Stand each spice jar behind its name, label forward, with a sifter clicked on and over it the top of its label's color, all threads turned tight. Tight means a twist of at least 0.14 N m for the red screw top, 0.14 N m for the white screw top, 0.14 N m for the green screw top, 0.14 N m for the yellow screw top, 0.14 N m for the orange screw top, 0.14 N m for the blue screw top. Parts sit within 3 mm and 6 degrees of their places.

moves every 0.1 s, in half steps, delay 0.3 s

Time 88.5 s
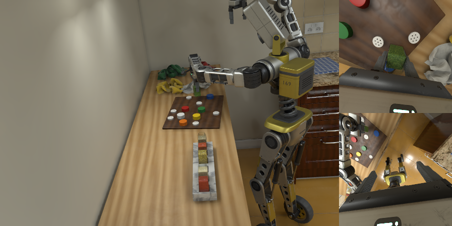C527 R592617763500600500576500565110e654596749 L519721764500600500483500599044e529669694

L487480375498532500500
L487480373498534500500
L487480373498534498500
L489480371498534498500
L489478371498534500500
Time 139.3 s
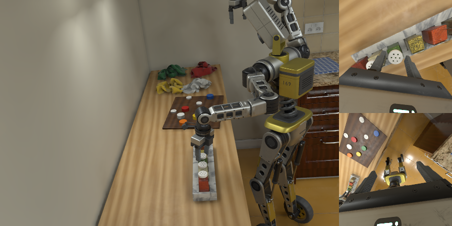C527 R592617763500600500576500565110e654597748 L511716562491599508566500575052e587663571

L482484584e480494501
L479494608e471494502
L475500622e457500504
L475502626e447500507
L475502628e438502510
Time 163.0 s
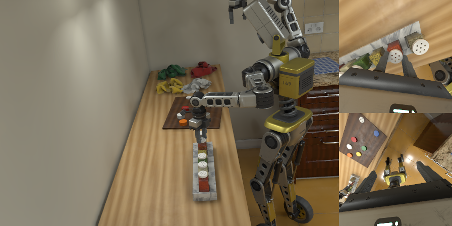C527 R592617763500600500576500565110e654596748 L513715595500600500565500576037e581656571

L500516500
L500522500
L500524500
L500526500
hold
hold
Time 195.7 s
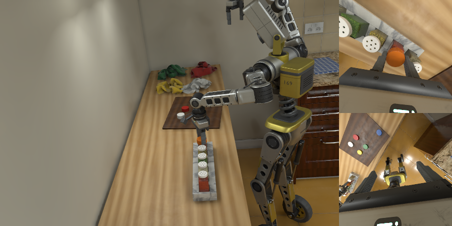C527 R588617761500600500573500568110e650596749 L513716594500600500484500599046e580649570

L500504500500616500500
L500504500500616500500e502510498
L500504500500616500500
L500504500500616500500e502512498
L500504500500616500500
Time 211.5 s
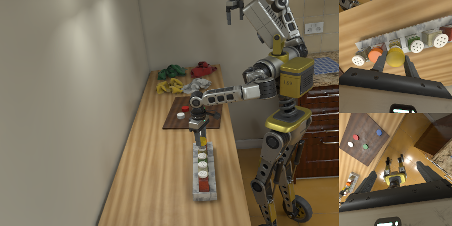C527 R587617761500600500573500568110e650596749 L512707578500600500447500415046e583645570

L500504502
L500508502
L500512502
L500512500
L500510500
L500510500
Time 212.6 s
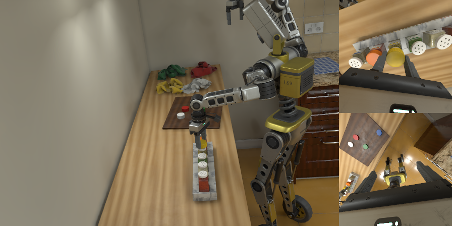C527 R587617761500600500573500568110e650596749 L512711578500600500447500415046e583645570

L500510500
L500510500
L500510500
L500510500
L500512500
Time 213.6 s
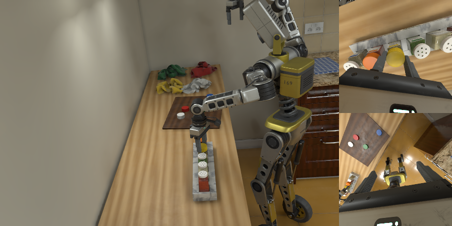C527 R588616761500600500573500568110e650596749 L512716578500600500447500415046e582646570

hold
hold
L500502500502526500500
L500504500502558500500
L500504500500586500500e498514498
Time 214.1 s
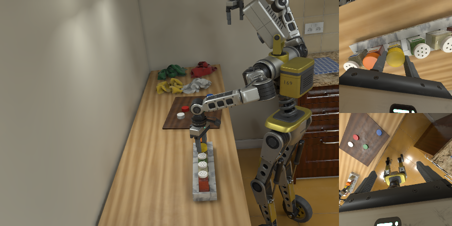C527 R588616761500600500573500568110e650596749 L512716578500600500447500415046e582646570

L500504502500604500500
L500504502500614500500e498514498
L500504502500616500500
L500504502500616500500e500514498
L498504502500616500500
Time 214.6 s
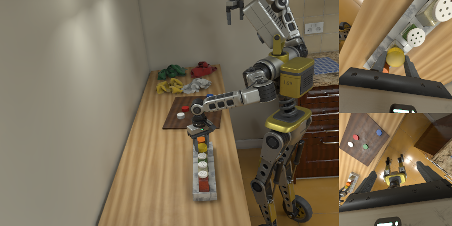C527 R588617761500600500573500568110e650596749 L512716578500600500405500469046e582648570

L498504502500616500500e500514498
L498504502500616500500
L498504502500616500500e500512498
L498504502502616500500
L498504502502616500500e502512498
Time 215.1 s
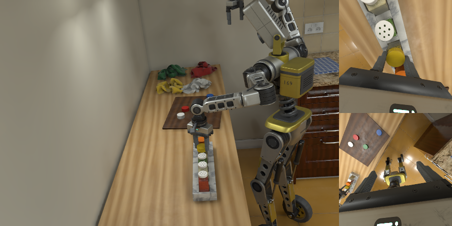C527 R588616761500600500573500568110e650596749 L512716578500600500427500569046e583651569

L498504502502616500500
L498504502502616500500e504508499
L498504502502616502500
L500504502502616502500e504514499
L498504502502616500500
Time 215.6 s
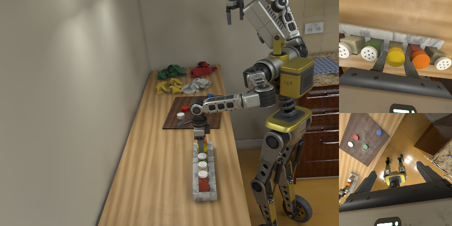C527 R588617761500600500573500568110e650596749 L512717578501600500526500597046e583653569

L498504502502616500500
L499504504502616500500e504512499
L500504502502616500500
L500504502502616500500
L500504502502616500500e498508500
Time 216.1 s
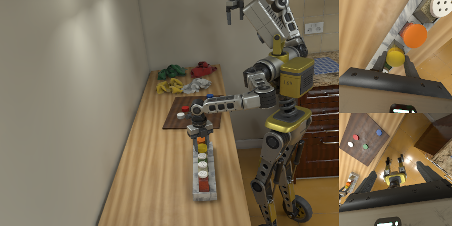C527 R588617761500600500573500568110e650596749 L512717578500600500597500523046e583654569

L500504502502616498500
L500504502502616498500e498508500
L500504502500614498500
L500504502500596498500
L500504502502572498500e498504500
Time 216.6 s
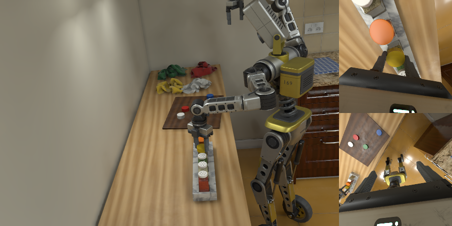C527 R588617761500600500573500568110e650596749 L512717578500600500566500425046e583656568

L500504502502540500500
L500504502500514500500
hold
hold
L500502502500500498510
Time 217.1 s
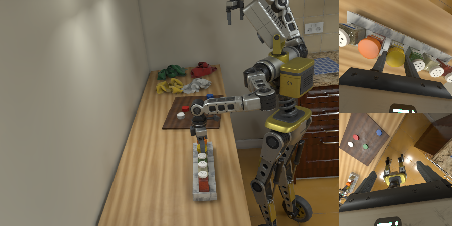C527 R588616761500600500573500568110e650596749 L512717578500600500507500400046e583657568

L500500502500496498509
L500500500500474500500
L500500500500446500500e500500500
L500500500500416500500
L500500500500394500500e500498500
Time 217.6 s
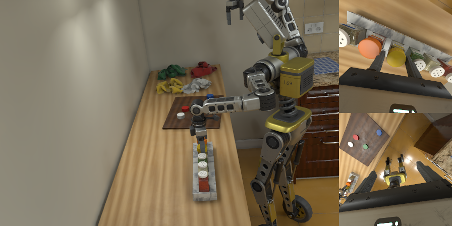C527 R587617761500600500573500568110e650596749 L512717579501600500510500401055e583657568

L500500500500386500500
L500500500500384502500e500500500
L500500500500384502500
L500500500500386500500e500498500
L500500500500386500500
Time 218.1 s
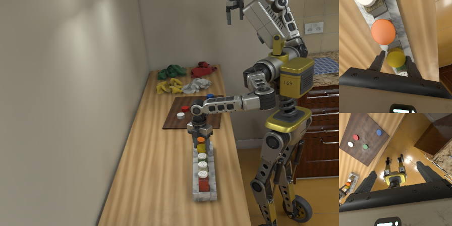C527 R587616761500600500573500568110e650596749 L512717579501600500583500445055e583656568

L500500500500384500500e502494500
L502500500500384500500
L500500500500388500500e500500500
L500500500500410500500
L498500500500434500500
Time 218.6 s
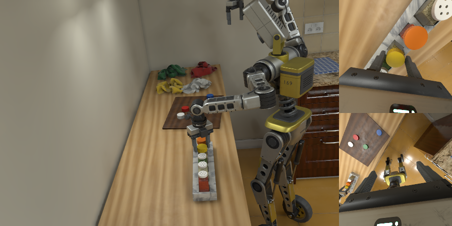C527 R587617761500600500573500568110e650596749 L512717579500600500588500547055e583655569

L500500500500460500500
L500500500500478500460
L500500500500490500460
L500500500500496500490
L500500500500500500490
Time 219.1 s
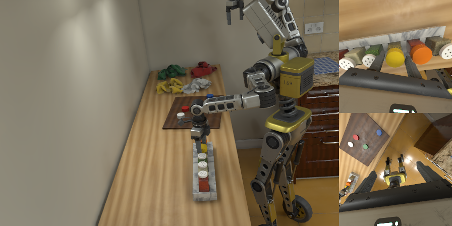C527 R587616761500600500573500568110e650596749 L512717579500600500542500591050e583654569

L500500500500500500490
hold
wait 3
L500502500500528500500
L500504500500556500500e498508500
L500504500500578500500
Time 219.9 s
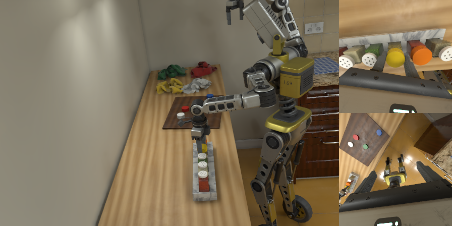C527 R587617761500600500573500568110e650596749 L512717578500600500539500592046e583654569

L500504500500594500500e504508499
L500504500500600500500
L500504500500600500500e498508500
L500504500500600502500
L498504500500602502500
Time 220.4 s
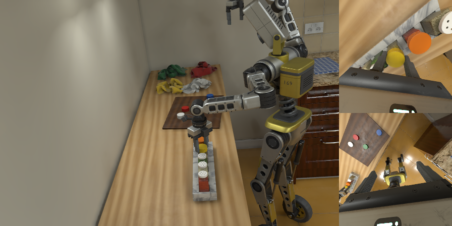C527 R587617761500600500573500568110e650596749 L512717579500600501586499551046e583655569

L498504500500602500500e502508498
L498504500500598500500
L498504500502582502500
L498504500502564502500e500508500
L498504502500546500500
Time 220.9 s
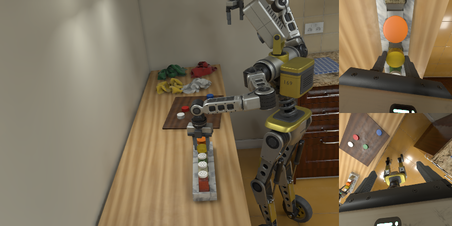C527 R587616761500600500573500568110e650596749 L512717578501600500592499461046e583656568

L498504502500534500500
L498504502502526502500
L498504502502520502500
L498504502502520500500
L496504501502520500500
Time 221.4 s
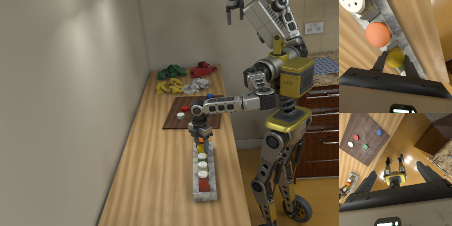C527 R588616761500600500573500568110e650596749 L512717578501600500563499423046e583657568

L496504501502514500500
L496504501502510502500
L498504502502508502500
L498504502502508500500
L496504501502508500500
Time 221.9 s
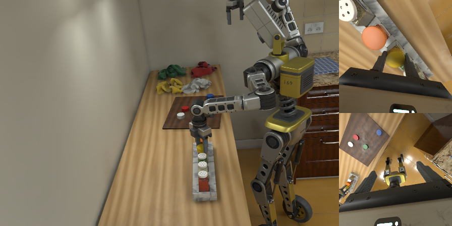C527 R588617761500600500573500568110e650596750 L512717578501600500551499414046e583656568

L496504501502506500500
L496504501502506502500
L498504502502508502500
L498504502502508500500
L496504501502508500500
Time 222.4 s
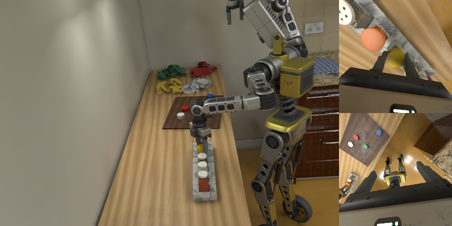C527 R588617761500600500573500568110e650596750 L512717578501600500546499411046e583656568

L500500500500500500500
hold
hold
hold
hold
L498500500500500500510
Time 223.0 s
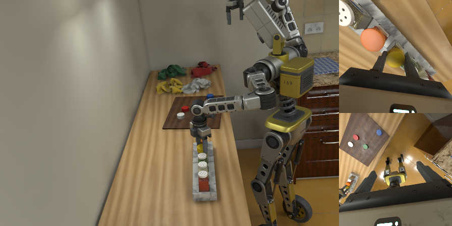C527 R587617761500600500573500568110e650596749 L512717578501600500545499411046e583656568

hold
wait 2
L502498500
L500478502
L499456508500496500509
L496454526500486500500
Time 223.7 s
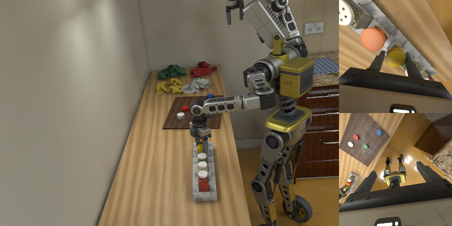C527 R587617761500600500573500568110e650596749 L512717578501600500545499411056e583656568

L492466547500472500500
L485482579500456500500e465498503
L480496606500442500500e451498505
L477500622500432500500e432500511
L479502628500426500500
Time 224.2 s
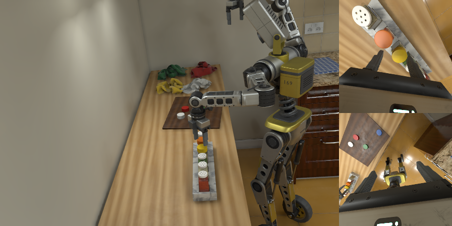C527 R588616761500600500573500568110e650596749 L511708584501600500555499416065e582653569

L478502630500424500500
L478504632500424500500
L478510632500424502500
L479520628500424502500
L479528628502424500500
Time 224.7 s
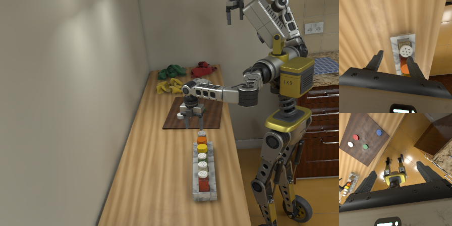C527 R587617761500600500573500568110e650596749 L506708616501600499593499464065e562652573

L477530628502424500500
L477530628500426502500
L479532628500426502500
L479532628500426502500e430538601
L479530626500426502500
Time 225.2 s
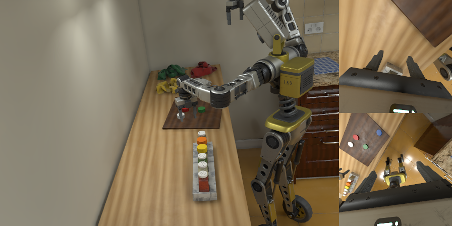C527 R587616761500600500573500568110e650596749 L500713651501600500595499533065e535658589

L477528626500428502500
L479530624502430502500
L481528610502438502500
L484526591502448500500
L487526563500462500500
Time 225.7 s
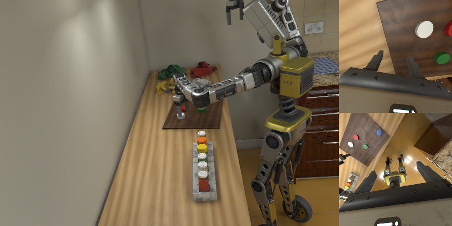C527 R587617761500600500573500568110e650596749 L494722686501600499553500585065e517669618

L493524539500476502500
L495516520502488502500
hold
hold
L500500498500500500500
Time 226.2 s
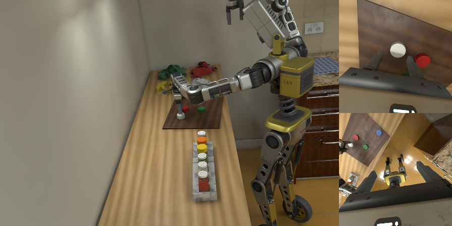C527 R587617761500600500573500568110e650596749 L490729708501600499513501599065e513675640

L500502500
L498512500
L494522501
L496530501
L498532502
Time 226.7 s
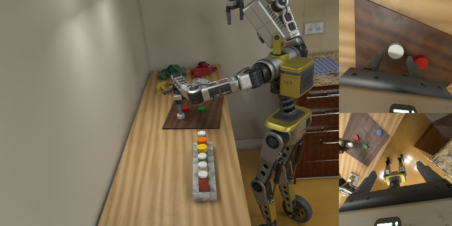C527 R587617761500600500573500568110e650596750 L490730709501600500511500599065e513675641

L498526500
L500518500
L500510500
L500506500
hold
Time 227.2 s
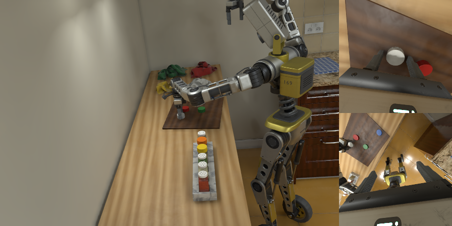C527 R587617761500600500573500568110e650596750 L489738709501600500511500599065e514678642

hold
L500500500500500500460
L500500500500500500460
L500500500500500500460
L500500500500500500490
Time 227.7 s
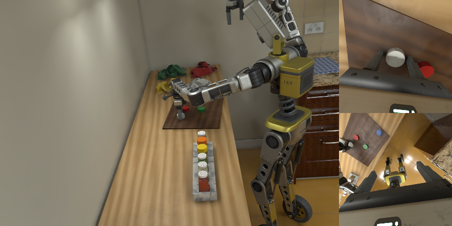C527 R587617761500600500573500568110e650596750 L489739709501600500511500599060e514678642

L500500500500500500490
L500500500500500500490
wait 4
L500476498
L501452492500496500500
L503444476500486500500
L506452454500474500500
L508460424500458500500
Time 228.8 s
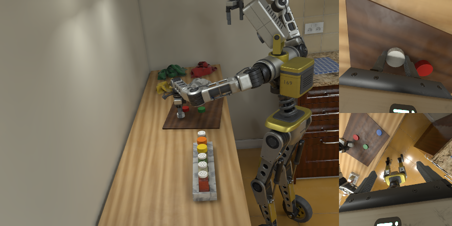C527 R587617761500600500573500568110e650596750 L489735709501600500510500599046e514678641

L511466401500444500500
L514468385498438500500
L516468381498434498500
L516468379500432498500
L516468379500434500500
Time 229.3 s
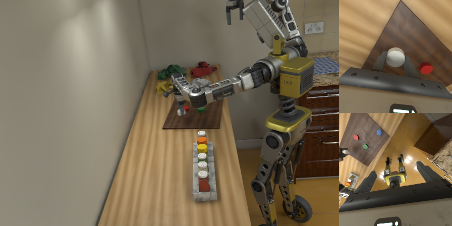C527 R587617761500600500573500568110e650596750 L491724690500600500474500597046e515672625

L516468379498434500500
L514466381498432498500
L514466381500432498500e578464420
L516468379500434500500
L516470379498434500500
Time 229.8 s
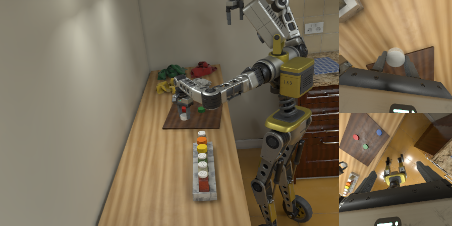C527 R587617761500600500573500568110e650596750 L496715657500600500422500563046e528662596

L515474377498432500500
L515482377500432500500e587480457
L515490377500432500500
L515496375498432500500
L515498375498432500500
